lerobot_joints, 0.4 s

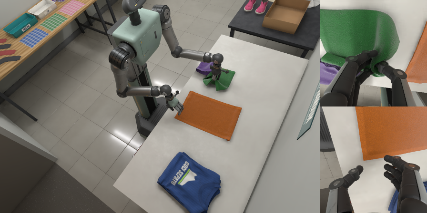R joints -17 8 -14 128 -2 -95 16, 394 -170 909, 26 1 -97, 97 4 26, 50, tips 0 -35 145, 23 33 147, 0 33 146, -23 33 147. L joints 11 2 -1 97 0 -108 92, 515 256 888, -2 5 -100, 3 -100 -5, 3, tips 0 10 144, 23 0 144, 0 -10 147, -23 4 143. Torso joints 865. Base. Camera 886 -814 2266, -38 38 -84, 83 53 -14
{"right_j1.pos": -16.7, "right_j2.pos": 7.9, "right_j3.pos": -14.2, "right_j4.pos": 128.3, "right_j5.pos": -1.8, "right_j6.pos": -95.5, "right_j7.pos": 15.7, "right_grip.pos": 40, "right_thumb_x.pos": 0.0, "right_thumb_y.pos": -34.8, "right_thumb_z.pos": 144.7, "right_index_x.pos": 23.0, "right_index_y.pos": 33.0, "right_index_z.pos": 146.6, "right_middle_x.pos": 0.0, "right_middle_y.pos": 33.0, "right_middle_z.pos": 146.2, "right_ring_x.pos": -23.0, "right_ring_y.pos": 32.8, "right_ring_z.pos": 146.6, "left_j1.pos": 10.8, "left_j2.pos": 2.5, "left_j3.pos": -0.7, "left_j4.pos": 96.5, "left_j5.pos": -0.4, "left_j6.pos": -108.4, "left_j7.pos": 92.3, "left_grip.pos": 2, "left_thumb_x.pos": 0.0, "left_thumb_y.pos": 10.0, "left_thumb_z.pos": 144.2, "left_index_x.pos": 23.0, "left_index_y.pos": 0.4, "left_index_z.pos": 144.5, "left_middle_x.pos": 0.0, "left_middle_y.pos": -10.3, "left_middle_z.pos": 147.2, "left_ring_x.pos": -23.0, "left_ring_y.pos": 3.8, "left_ring_z.pos": 142.8, "t1.pos": 864.6, "forward.pos": 0.0, "left.pos": 0.0, "turn_left.pos": 0.0}

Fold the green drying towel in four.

{"right_j1.pos": -16.7, "right_j2.pos": 7.9, "right_j3.pos": -14.2, "right_j4.pos": 128.3, "right_j5.pos": -1.8, "right_j6.pos": -95.5, "right_j7.pos": 15.7, "right_grip.pos": 40, "right_thumb_x.pos": 0.0, "right_thumb_y.pos": -34.9, "right_thumb_z.pos": 145.0, "right_index_x.pos": 23.0, "right_index_y.pos": 34.0, "right_index_z.pos": 146.2, "right_middle_x.pos": 0.0, "right_middle_y.pos": 33.9, "right_middle_z.pos": 146.2, "right_ring_x.pos": -23.0, "right_ring_y.pos": 32.4, "right_ring_z.pos": 146.4, "left_j1.pos": 10.9, "left_j2.pos": 2.5, "left_j3.pos": -0.4, "left_j4.pos": 96.5, "left_j5.pos": -0.4, "left_j6.pos": -108.7, "left_j7.pos": 92.1, "left_grip.pos": 0, "left_thumb_x.pos": 0.0, "left_thumb_y.pos": -12.0, "left_thumb_z.pos": 131.6, "left_index_x.pos": 23.0, "left_index_y.pos": 9.0, "left_index_z.pos": 140.0, "left_middle_x.pos": 0.0, "left_middle_y.pos": 6.4, "left_middle_z.pos": 140.2, "left_ring_x.pos": -23.0, "left_ring_y.pos": 7.1, "left_ring_z.pos": 140.4, "t1.pos": 864.6, "forward.pos": 0.0, "left.pos": -0.1, "turn_left.pos": 0.0}
